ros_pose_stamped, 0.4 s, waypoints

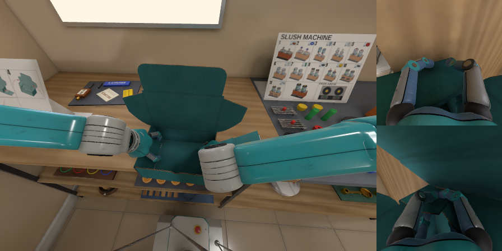R 371 -65 831, 57 -9 -81, -45 79 -41, 1, tips 0 -7 122, 7 0 122, 0 7 123, -7 0 122. L 383 157 834, 46 -9 -88, 68 67 28, 62, tips 0 26 123, 23 0 123, 0 -50 123, -35 0 124. Base. Head 4 49. Camera 153 5 1221, 65 4 -76, 7 -100 0
right_pose: {position: {x: 0.3707, y: -0.0649, z: 0.8314}, orientation: {x: -0.291, y: 0.907, z: -0.139, w: 0.272}}
right_gripper: {position: 0.0013}
right_thumb: {thumb_x: 0.0000, thumb_y: -0.0072, thumb_z: 0.1224}
right_index: {index_x: 0.0072, index_y: 0.0000, index_z: 0.1225}
right_middle: {middle_x: 0.0000, middle_y: 0.0075, middle_z: 0.1229}
right_ring: {ring_x: -0.0072, ring_y: 0.0000, ring_z: 0.1223}
left_pose: {position: {x: 0.3829, y: 0.1573, z: 0.8341}, orientation: {x: 0.400, y: 0.884, z: 0.054, w: 0.234}}
left_gripper: {position: 0.0623}
left_thumb: {thumb_x: 0.0000, thumb_y: 0.0262, thumb_z: 0.1229}
left_index: {index_x: 0.0228, index_y: 0.0000, index_z: 0.1232}
left_middle: {middle_x: 0.0000, middle_y: -0.0495, middle_z: 0.1230}
left_ring: {ring_x: -0.0353, ring_y: 0.0000, ring_z: 0.1238}
base: {forward: 0.0000, left: 0.0000, turn_left: 0.000}
head: {pan: 0.067, tilt: 0.858}

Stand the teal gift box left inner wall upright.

right_pose: {position: {x: 0.3713, y: -0.0681, z: 0.8250}, orientation: {x: -0.291, y: 0.906, z: -0.143, w: 0.273}}
right_gripper: {position: 0.0000}
right_thumb: {thumb_x: 0.0000, thumb_y: 0.0079, thumb_z: 0.1123}
right_index: {index_x: -0.0144, index_y: -0.0005, index_z: 0.1071}
right_middle: {middle_x: 0.0000, middle_y: -0.0165, middle_z: 0.1060}
right_ring: {ring_x: 0.0147, ring_y: 0.0000, ring_z: 0.1065}
left_pose: {position: {x: 0.3834, y: 0.1576, z: 0.8332}, orientation: {x: 0.400, y: 0.885, z: 0.054, w: 0.234}}
left_gripper: {position: 0.0567}
left_thumb: {thumb_x: 0.0000, thumb_y: 0.0200, thumb_z: 0.1229}
left_index: {index_x: 0.0150, index_y: 0.0000, index_z: 0.1232}
left_middle: {middle_x: 0.0000, middle_y: -0.0496, middle_z: 0.1231}
left_ring: {ring_x: -0.0338, ring_y: 0.0000, ring_z: 0.1236}
base: {forward: -0.0001, left: 0.0000, turn_left: 0.000}
head: {pan: 0.069, tilt: 0.856}
